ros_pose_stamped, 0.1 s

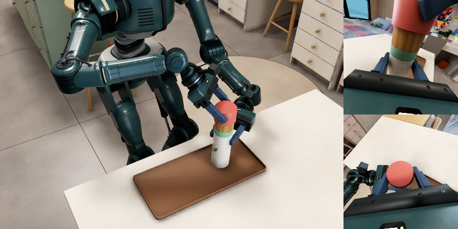R 590 -162 1046, 63 33 -70, 46 -89 -1, 64. L 591 -161 942, 22 -97 -12, -97 -23 0, 57. Camera 1087 -843 1754, -55 52 -66, 69 72 -1
right_pose: {position: {x: 0.5903, y: -0.1619, z: 1.0456}, orientation: {x: -0.895, y: -0.217, z: -0.377, w: 0.095}}
right_gripper: {position: 0.0636}
left_pose: {position: {x: 0.5910, y: -0.1614, z: 0.9421}, orientation: {x: 0.586, y: -0.466, z: 0.519, w: 0.412}}
left_gripper: {position: 0.0566}

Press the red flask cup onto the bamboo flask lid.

right_pose: {position: {x: 0.5900, y: -0.1620, z: 1.0442}, orientation: {x: -0.895, y: -0.217, z: -0.377, w: 0.095}}
right_gripper: {position: 0.0534}
left_pose: {position: {x: 0.5910, y: -0.1613, z: 0.9422}, orientation: {x: 0.587, y: -0.465, z: 0.519, w: 0.413}}
left_gripper: {position: 0.0467}
